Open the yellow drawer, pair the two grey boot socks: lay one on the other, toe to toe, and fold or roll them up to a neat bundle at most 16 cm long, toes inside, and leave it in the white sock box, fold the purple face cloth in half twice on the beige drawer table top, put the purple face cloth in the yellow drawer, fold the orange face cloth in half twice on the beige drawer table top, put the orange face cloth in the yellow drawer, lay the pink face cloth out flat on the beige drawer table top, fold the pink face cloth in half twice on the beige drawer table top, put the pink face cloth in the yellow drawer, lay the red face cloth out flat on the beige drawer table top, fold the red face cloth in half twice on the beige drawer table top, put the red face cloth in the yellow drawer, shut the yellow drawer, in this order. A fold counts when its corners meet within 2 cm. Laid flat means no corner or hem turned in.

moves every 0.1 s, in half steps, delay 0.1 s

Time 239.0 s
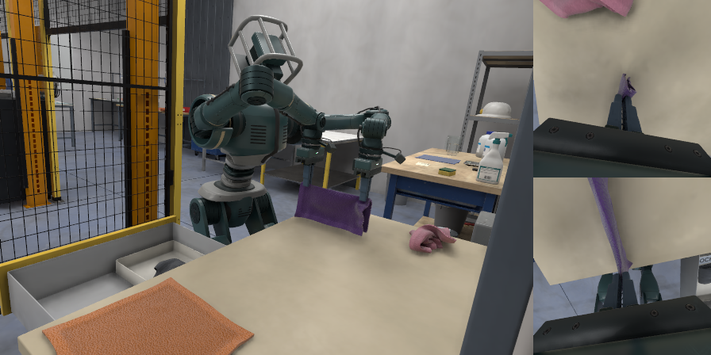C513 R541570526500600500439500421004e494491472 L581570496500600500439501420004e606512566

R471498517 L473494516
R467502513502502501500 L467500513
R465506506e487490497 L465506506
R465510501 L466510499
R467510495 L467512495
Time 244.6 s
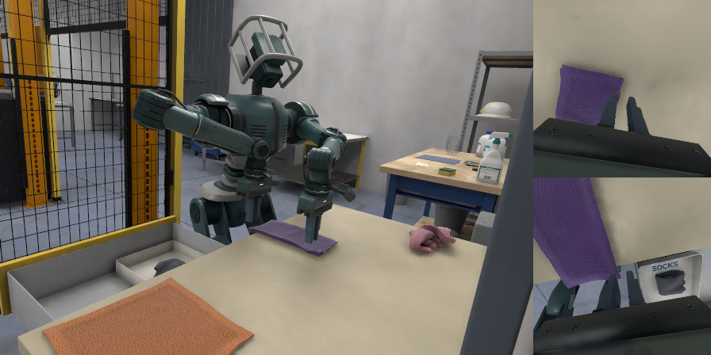C513 R497590488500600500439500421017e433511456 L537589458500600500440500420018e559532530

hold
hold
R501498498500506500540 L509498511500504500500
R505496497500514500540 L520496523500508500500
R511494494500524500540 L533492535500512500500
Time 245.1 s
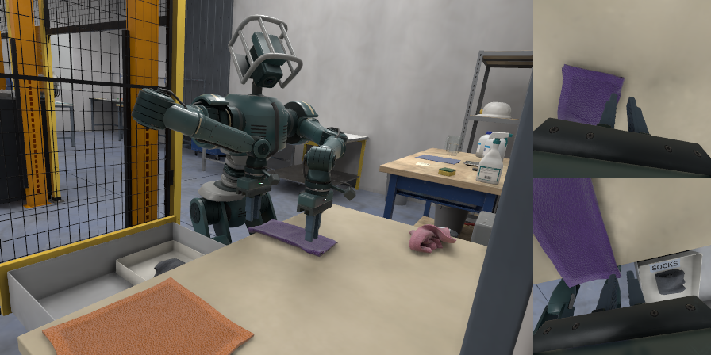C513 R497589488500600500436500423027e434511456 L538588459500600500438500421018e564532531

R515492492500532500540 L540490546501518498500
R516490490501536498540 L541488550501518498500
R516492490501536498540 L541490550500518500500
R515494492500534500540 L538494544500518500500
R518496492500534500532e520488499 L532500539500518500500
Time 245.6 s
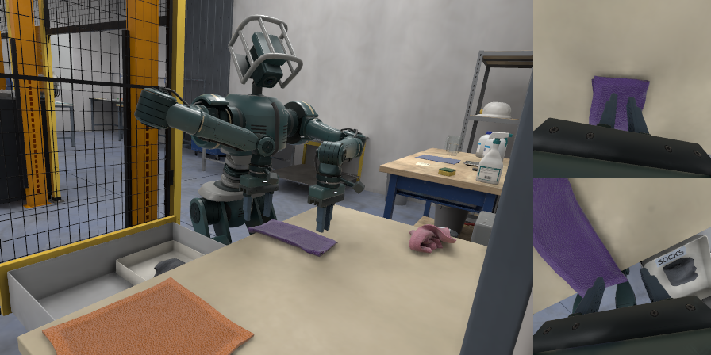C513 R501587486500600500416500445072e436510455 L549586471500600499427500432018e583532541

R518496492500534500500e520490499 L528502535502518501500
R518498492500534500500e515496498 L526504537503518500500
R518498492500534500500e515498498 L525504535503518500500
R519498490500536500500 L526506534500516500500
R519498490500536500500 L526506534500516500500
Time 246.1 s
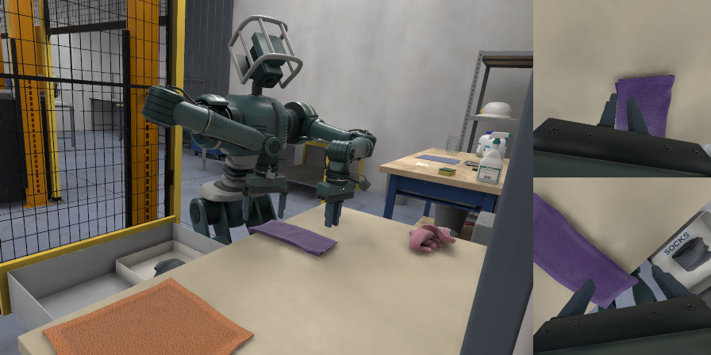C513 R506586484500600500404500471099e440509455 L556586480501600500417500444018e591533547

R518498492500534500500 L528506535500518500500
R518498492501534498500 L525504535502518501500
R518498492501534498500 L525504535502516501500
R518500492500534500500 L525504532501518498500
R518502492500534500500 L523506531501518498500
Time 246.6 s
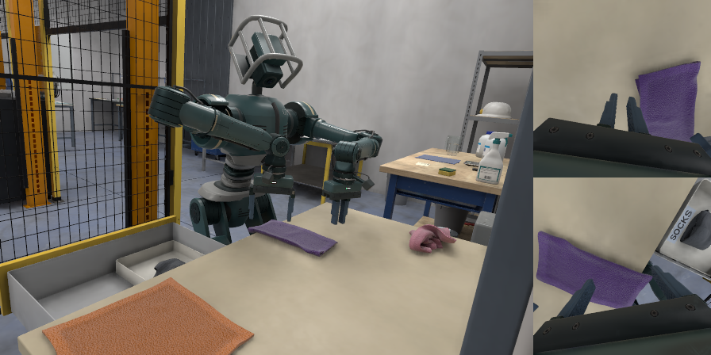C513 R511586481500600500400500504099e444509454 L563588489500600499409500458018e599533556

R519506493500534500500 L520506528500518500500
R519508493500534500500e520494499 L517506529502516501500
R519508493500534500500 L516506527502516501500
R521508492500534500500 L516506527500518500500
R521508492500534500500 L517506526500518500500
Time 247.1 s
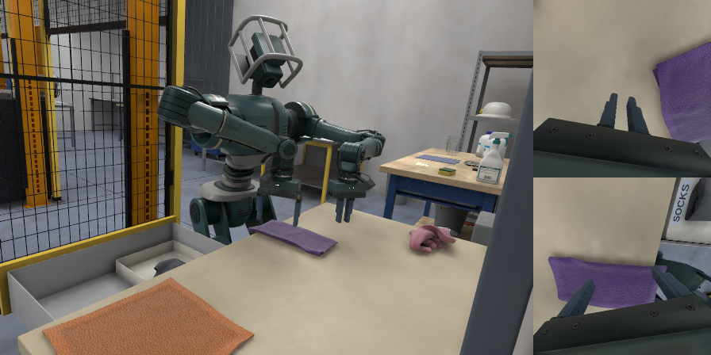C513 R516587479500600500407500536099e449508454 L568589497500600500404500473018e605534564

R518508492498534499500 L517506526500516500500
R514506493498528499500 L514504520500514500500
R511504496500520500500 L510502516500510500500
R507502498
hold
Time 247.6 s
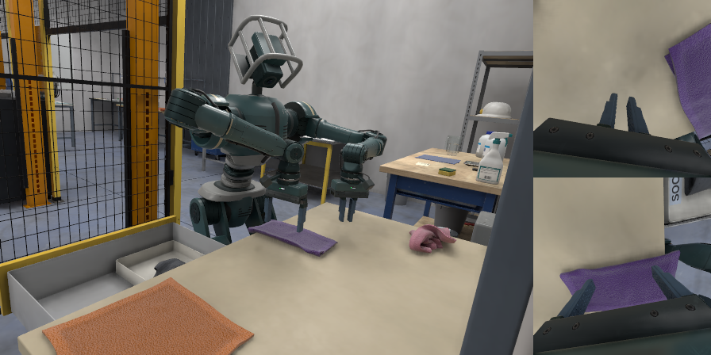C513 R520589477500600500420500560099e453509454 L572590503500600499401500487018e608534570

L500500500
hold
R500502500500502500500
R502506501
R505512504
R508520507
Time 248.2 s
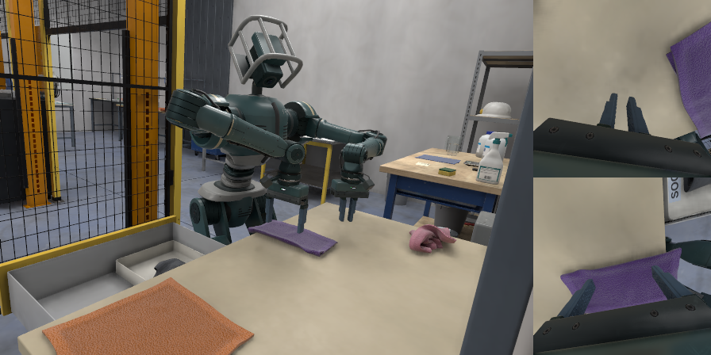C513 R520590477500600500421500561099e454510454 L572590504500600499401500487018e608534570

R512526508
R512530508501500498500
R511528509
R509522508
R506516505
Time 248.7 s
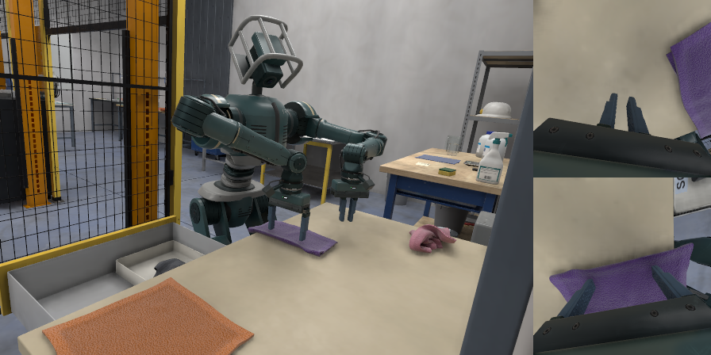C513 R523596479500600501421500561099e458513453 L572590504500600499401500487018e608534570

R504508501
hold
hold
hold
R499502502
hold
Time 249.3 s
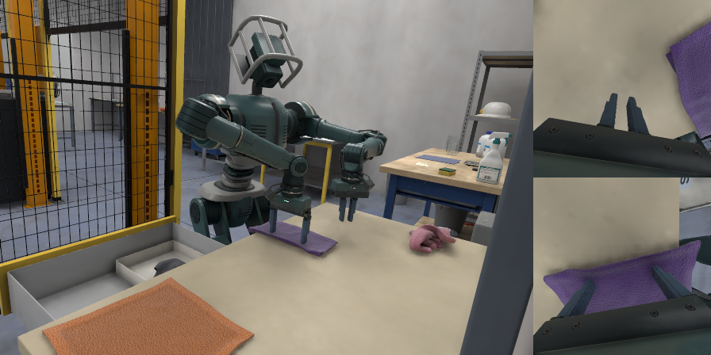C513 R524599480500600500421500561099e460514453 L572590504500600499401500487018e608534570

R500504500
hold
R500504500
R500504500
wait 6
R497502497
R494504492
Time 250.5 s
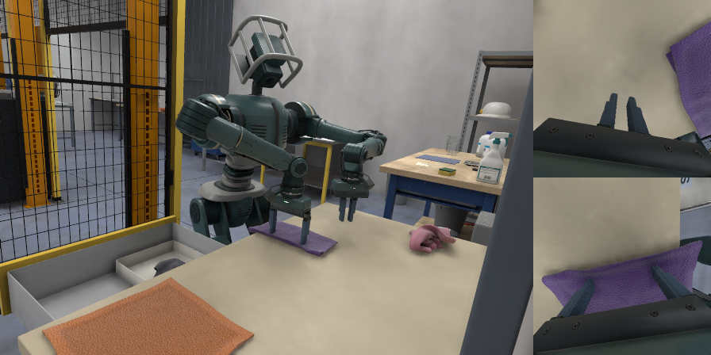C513 R524599480500600500421500561099e460515453 L572590504500600499401500487018e608534570

R486504482
R480502474
R475502470
R475504470
R475504470
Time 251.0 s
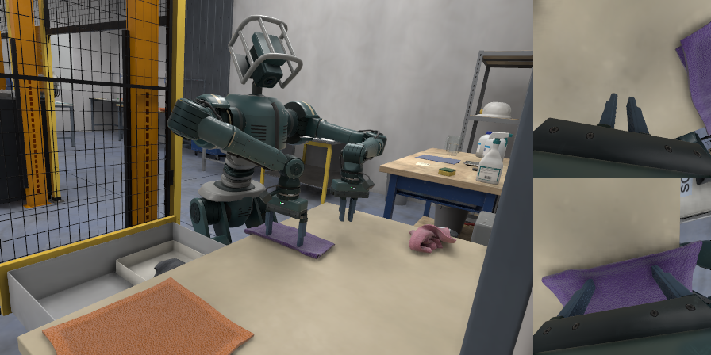C513 R520599476500600501421500561099e454515453 L572590504500600499401500487018e608534570

R475504470
R474502469
R474502469
R475504470
R475504470
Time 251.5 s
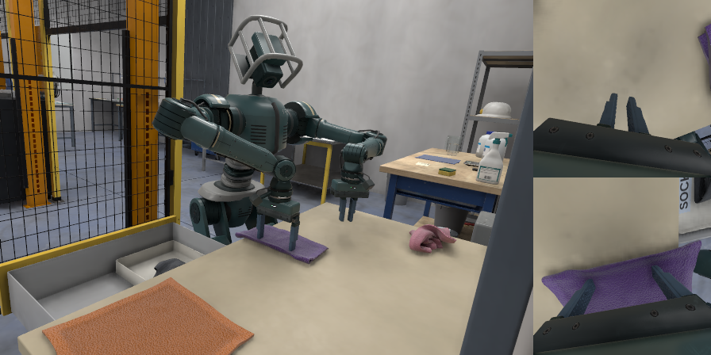C513 R514599468500600501421500561099e446516453 L572590504500600499401500487018e608534570

R475502468
R475502468
R474504469
R475504470
R474502469497500500500
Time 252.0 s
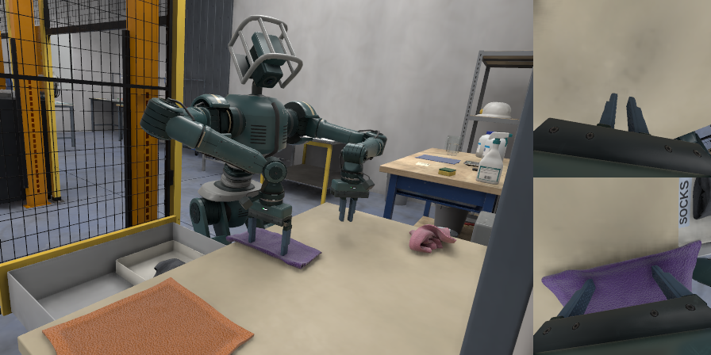C513 R508599461500600501421500561099e438516454 L572590504500600499401500487018e608534570

R474502469
R474504469
R474504469
R475504470
R475504470
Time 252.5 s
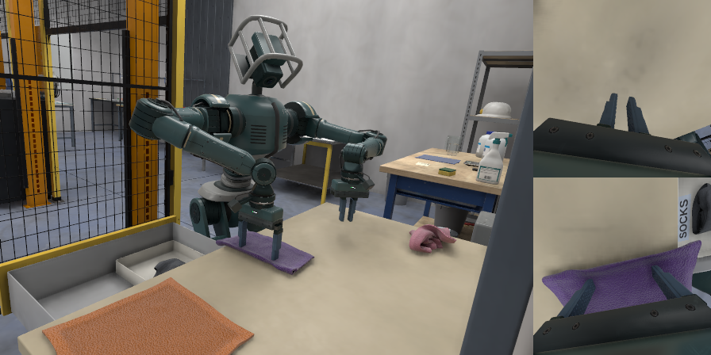C513 R502599453501600500421500561099e431517456 L572590504500600499401500487018e608534570

R474504469
R474502469
R474502469
R474504469
R475504470
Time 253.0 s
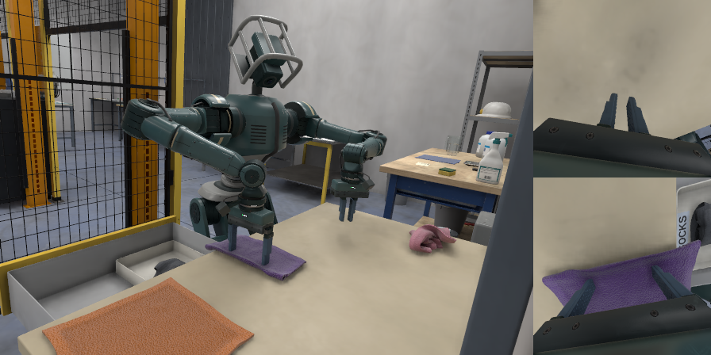C513 R496599446500600500421500561099e426518457 L572590504500600499401500487018e608534570

R475504470
R478504473
R482504478
R486502485
hold
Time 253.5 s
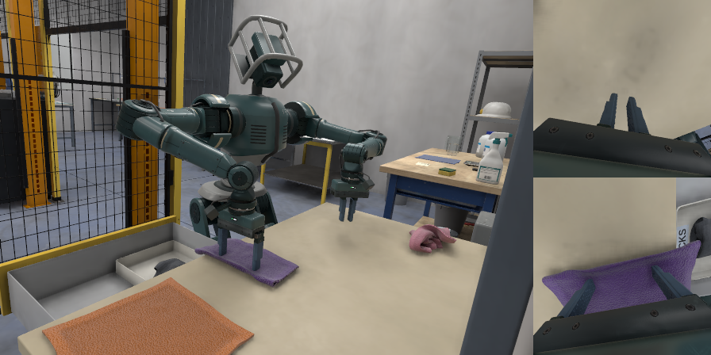C513 R490599439501600500421500561099e422519459 L572590504500600499401500487018e608534570

hold
R498504499
hold
R500488500
R499470502499500502500
R499466502
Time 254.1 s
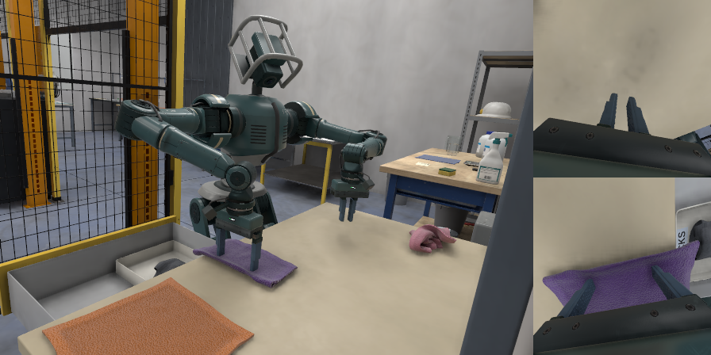C513 R490597438500600500421500561099e421518459 L572590504500600499401500487018e608534570

L500500500
hold
R500500500
hold
hold
Re497518500
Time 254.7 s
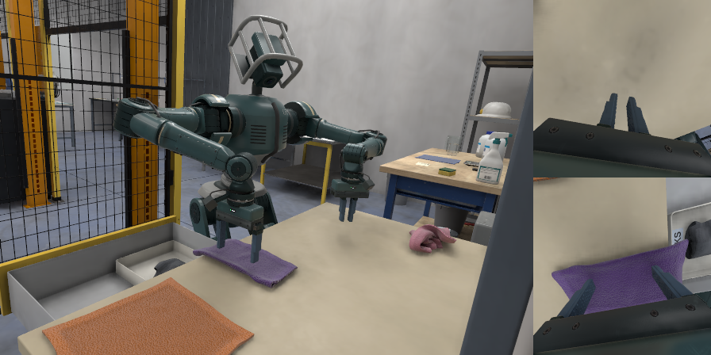C513 R489594438500600499421500561099e420517460 L572590504500600499401500487018e608534570

Re494532500
Re493536502 Le500498500
Re495534503 Le500498500
Re493532505
Re496534505
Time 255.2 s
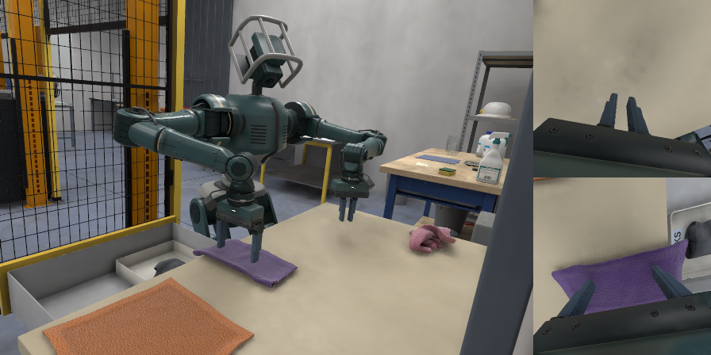C513 R489594439500600500421500561099e419526460 L572590504500600499401500487018e608534570

Re496532505
Re500528503
Re499530504
Re498532506
Re500532506
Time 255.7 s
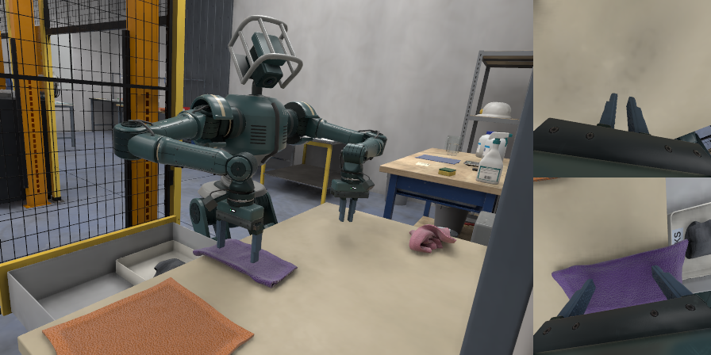C513 R490594438500600499421500561099e418533461 L572591504500600499401500487018e608534570

Re503534505
Re505538507
Re506540508
Re505540510
Re508540509
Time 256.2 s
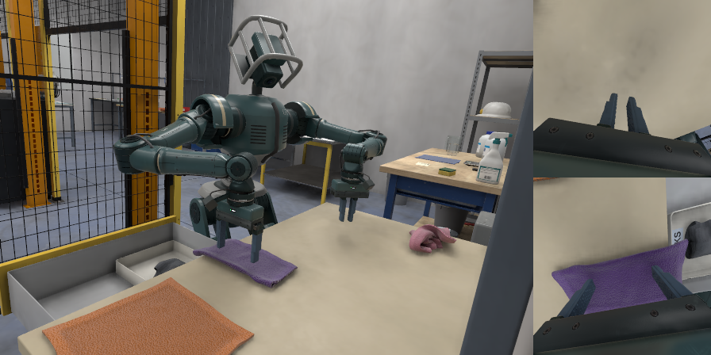C513 R490594438500600500421500561099e419542463 L572590504500600499401500487018e609534570

Re512546511
Re515550513
Re518552516
R498500499e522552517
R498502499500500500460e524552518
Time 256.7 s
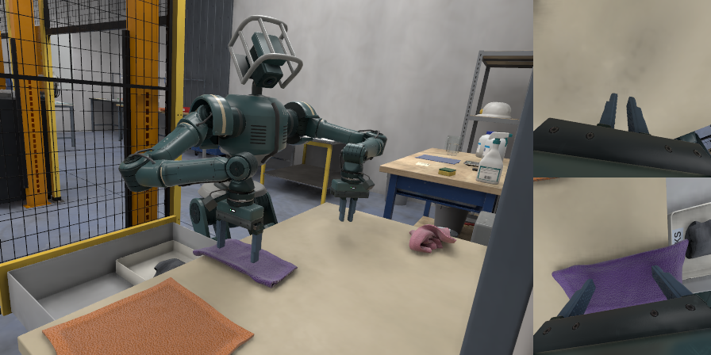C513 R490594439500600500421500561099e422555466 L572590504500600499401500487018e609534570

R495500503497500497460e504532517
R491496511494500492460e473502516
R484490518486500485460e442482521
R478486526482500478460
R475484529481500476500
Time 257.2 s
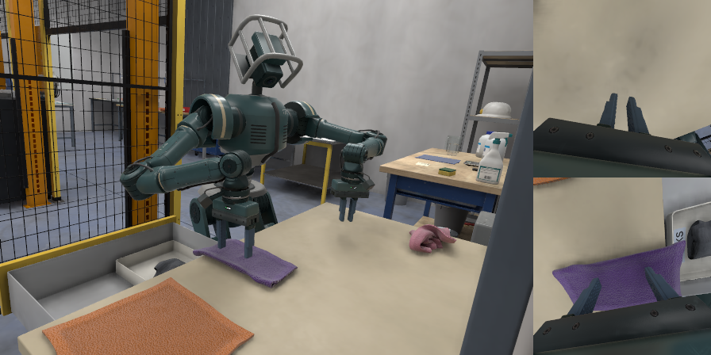C513 R487593440506600494421508561072e418560472 L572590504500600499401500487018e608534570

R478484528484500475500e419466546
R481486528484498475500e431492560
R479486530483498477500e445522574
R475486529483500477500
R472490529481502476500
